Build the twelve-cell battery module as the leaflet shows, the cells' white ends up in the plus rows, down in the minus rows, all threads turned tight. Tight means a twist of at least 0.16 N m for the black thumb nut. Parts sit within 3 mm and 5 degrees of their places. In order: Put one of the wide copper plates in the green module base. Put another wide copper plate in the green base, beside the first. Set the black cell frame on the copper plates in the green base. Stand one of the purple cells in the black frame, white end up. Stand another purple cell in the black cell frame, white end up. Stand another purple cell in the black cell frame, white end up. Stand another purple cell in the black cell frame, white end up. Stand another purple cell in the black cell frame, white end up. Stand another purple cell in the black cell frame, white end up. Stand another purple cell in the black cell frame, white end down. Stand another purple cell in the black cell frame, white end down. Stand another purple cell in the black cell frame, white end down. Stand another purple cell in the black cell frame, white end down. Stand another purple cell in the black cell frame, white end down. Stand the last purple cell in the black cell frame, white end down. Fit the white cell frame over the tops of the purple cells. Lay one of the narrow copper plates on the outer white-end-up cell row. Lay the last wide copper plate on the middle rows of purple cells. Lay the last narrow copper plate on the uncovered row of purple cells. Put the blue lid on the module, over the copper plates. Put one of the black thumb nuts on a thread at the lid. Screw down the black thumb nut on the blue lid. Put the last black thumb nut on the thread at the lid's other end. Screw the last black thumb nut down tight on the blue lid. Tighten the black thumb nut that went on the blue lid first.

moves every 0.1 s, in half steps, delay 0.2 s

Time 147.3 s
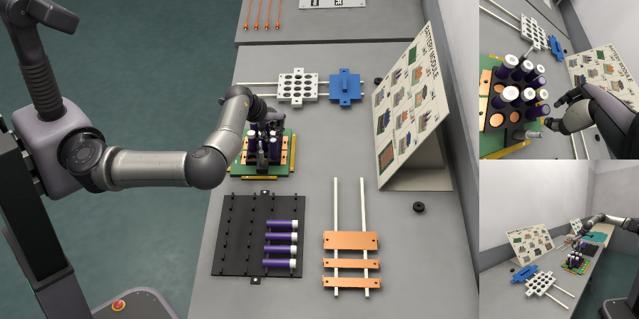C542 R496785587504600496579499561014t513521605i513557605m505537556r492536549e460734501

R492520408488460480500i499501500r500499504
R492524408488460480500m500499503
R489524408487462479500m500500502r500500502
R491526407488462480500
R491524407488462480500
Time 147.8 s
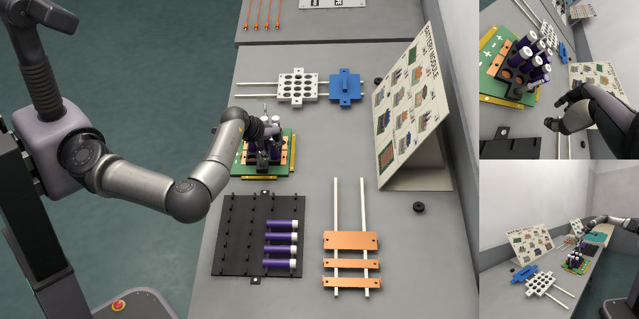C542 R496788567521597491558495581014t513521605i513558605m505536561r492534555e450741481

R492524405488460480500
R492524405487460479500
R492524405487460479500
R492526408487462479500
R492530411488464480500
